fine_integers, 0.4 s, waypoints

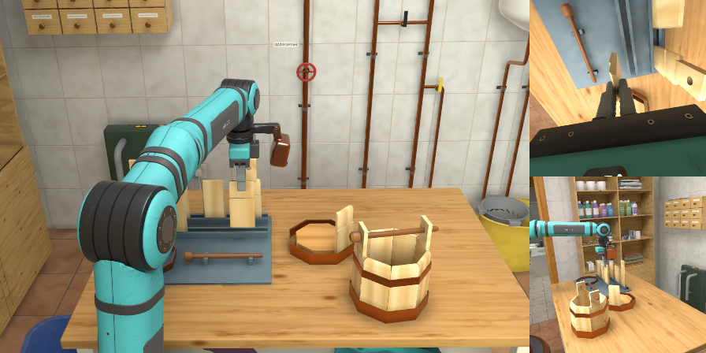R 722 -112 181, 0 0 -100, 100 7 0, 8. Camera -486 -275 829, 89 8 -46, 8 -100 -2
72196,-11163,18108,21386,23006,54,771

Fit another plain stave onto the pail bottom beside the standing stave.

66303,-27176,18607,21363,22977,-37,0
